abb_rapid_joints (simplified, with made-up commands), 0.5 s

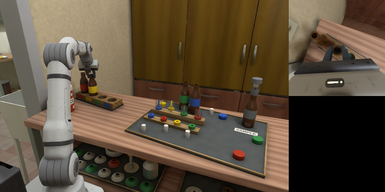R joints -26 21 79 0 48 1, 659 295 1301, 48 23 -85, 43 -90 -1, 28. Torso joints 590. Base. Camera -334 -500 1662, 85 37 -38, 39 -92 -1
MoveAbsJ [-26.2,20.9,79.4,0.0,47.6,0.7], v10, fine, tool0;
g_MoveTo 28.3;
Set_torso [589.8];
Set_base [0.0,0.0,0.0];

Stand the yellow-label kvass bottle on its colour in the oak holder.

MoveAbsJ [-26.1,21.1,79.6,0.3,47.4,0.0], v10, fine, tool0;
g_MoveTo 54.3;
Set_base [-0.1,0.0,0.0];
